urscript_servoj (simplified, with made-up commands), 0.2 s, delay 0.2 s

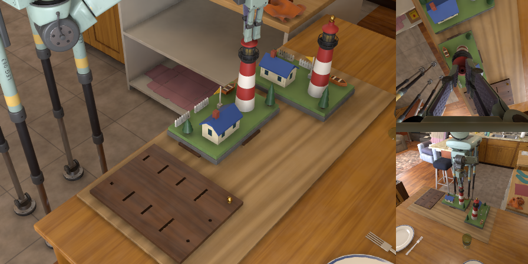R joints -69 115 76 71 72 110 -75, 712 281 296, 1 4 -100, 93 -38 0, 14. Torso joints 586. Base. Camera 1373 -680 996, -49 55 -68, 75 66 0
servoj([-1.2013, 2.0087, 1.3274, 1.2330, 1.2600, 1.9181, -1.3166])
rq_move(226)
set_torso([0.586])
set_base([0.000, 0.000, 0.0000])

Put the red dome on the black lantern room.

servoj([-1.2026, 2.0076, 1.3275, 1.2357, 1.2602, 1.9168, -1.3176])
rq_move(200)
set_base([0.000, 0.000, 0.0001])
